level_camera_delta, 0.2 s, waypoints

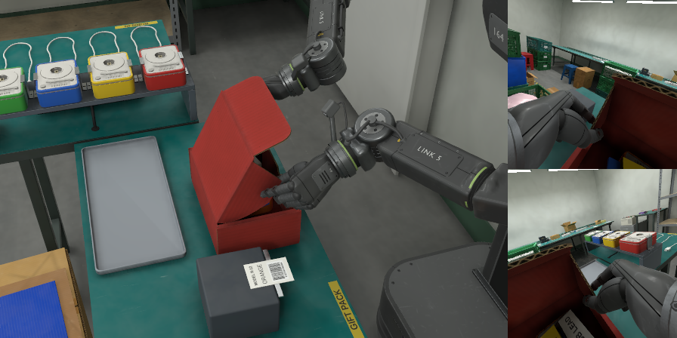R -37 717 985, -47 57 -67, -82 -1 57, 0, tips 13 34 104, 13 53 107, 5 37 54, -8 33 50, -18 33 45. L 20 717 791, -76 57 30, 38 2 93, 1, tips 13 -30 104, 13 -49 107, 6 -37 54, -8 -34 48, -18 -34 44. Base. Camera 852, -1 65 76, 100 1 0

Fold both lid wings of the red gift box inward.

R506523503500498498501t501511497i503478493m500500500r500500500l500501499 L507522500501502499499t499488496i504520492m500500500r500500500l500500500 B500501500
